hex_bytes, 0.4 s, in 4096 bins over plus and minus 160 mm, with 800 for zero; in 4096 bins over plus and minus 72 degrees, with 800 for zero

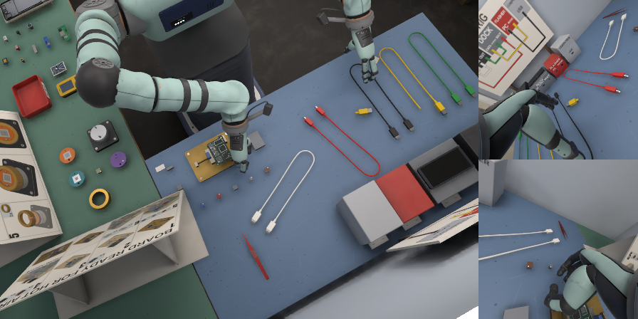R -70 958 286, 17 99 2, -19 5 -98, 9, tips 14 24 90, 15 54 91, 5 36 62. L 222 896 517, 0 100 0, -47 -1 88, 81, tips 13 10 103, 18 -89 104, 3 -90 105. Base. Camera 1000, -9 95 28, 100 10 0

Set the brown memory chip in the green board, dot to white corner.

9CB8A78548987CB493E37800800800800800800800800800800800800800800800000800800800800800800800800800800800800
